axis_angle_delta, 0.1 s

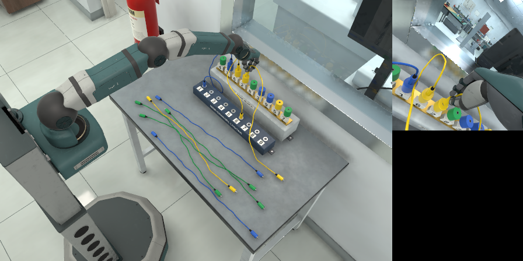R 833 -112 1007, 0 0 -100, 99 -16 0, 0, tips 15 39 125, 24 54 126, 6 52 126. Base. Camera -70 -766 2125, 38 42 -82, 73 -68 -1

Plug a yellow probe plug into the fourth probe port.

position: 0.0 0.0 0.0; thumb: 0.0 0.6 -0.2; index: -0.1 -0.1 -0.1; middle: 0.0 -0.1 0.0
base: 0.0 0.0 0.0
